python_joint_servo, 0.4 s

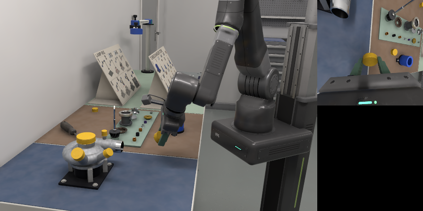R joints -24 40 111 -38 48 -103, 457 9 89, 2 -50 -87, -38 -81 45, 43. Torso joints 482. Camera 890 879 507, -41 -86 -30, -90 43 2
arm.servo_j([-0.420, 0.703, 1.932, -0.671, 0.834, -1.799])
arm.gripper.move(0.043)
torso.move(0.482)

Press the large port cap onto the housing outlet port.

arm.servo_j([-0.508, 0.798, 1.951, -1.068, 0.914, -1.448])
arm.gripper.move(0.033)
